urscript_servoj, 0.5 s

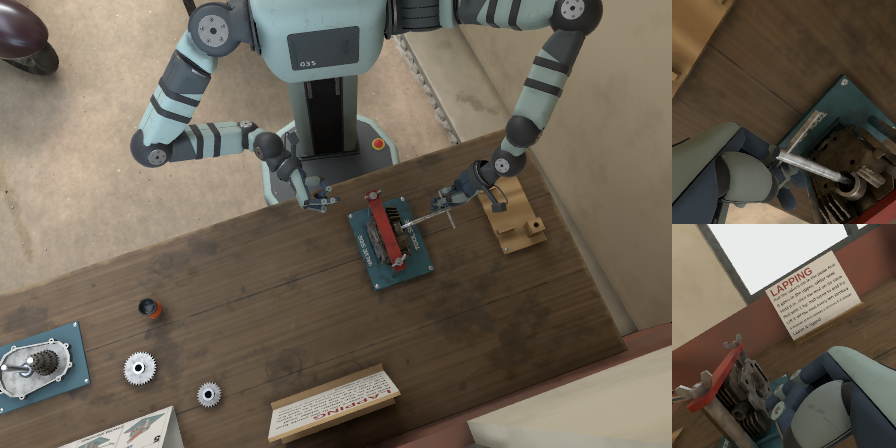R joints 50 45 57 131 -67 25 -70, 377 -15 101, 28 95 -17, 96 -29 -1, 0, tips 17 37 67, 15 40 104, 5 37 62, -8 34 55. L joints 135 58 21 115 22 -30 71, 433 197 128, 18 -95 -27, 15 -25 96, 0, tips 12 -52 97, 18 -35 102, 3 -24 94, -9 -37 46. Torso joints 770. Base. Camera 834 -45 1335, -31 2 -95, 13 99 -2
servoj([0.8696, 0.7784, 0.9978, 2.2847, -1.1741, 0.4394, -1.2156]) # right
rq_move(255) # right
set_thumb([0.017, 0.037, 0.067]) # right
set_index([0.015, 0.040, 0.104]) # right
set_middle([0.005, 0.037, 0.062]) # right
set_ring([-0.008, 0.034, 0.055]) # right
servoj([2.3541, 1.0062, 0.3644, 2.0018, 0.3821, -0.5250, 1.2463]) # left
rq_move(255) # left
set_thumb([0.012, -0.052, 0.097]) # left
set_index([0.018, -0.035, 0.102]) # left
set_middle([0.003, -0.024, 0.094]) # left
set_ring([-0.009, -0.037, 0.046]) # left
set_torso([0.770])
set_base([0.000, 0.000, 0.0000])

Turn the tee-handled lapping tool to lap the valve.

servoj([0.8672, 0.7744, 0.9988, 2.2836, -1.1764, 0.4408, -1.2204]) # right
set_thumb([0.018, 0.037, 0.068]) # right
servoj([1.8769, 0.8847, 0.7401, 1.4438, 0.4835, -1.4165, 2.0733]) # left
set_thumb([0.018, -0.071, 0.082]) # left
set_index([0.014, -0.021, 0.094]) # left
set_middle([0.003, -0.023, 0.094]) # left
set_ring([-0.009, -0.036, 0.047]) # left
set_base([0.000, 0.000, -0.0004])
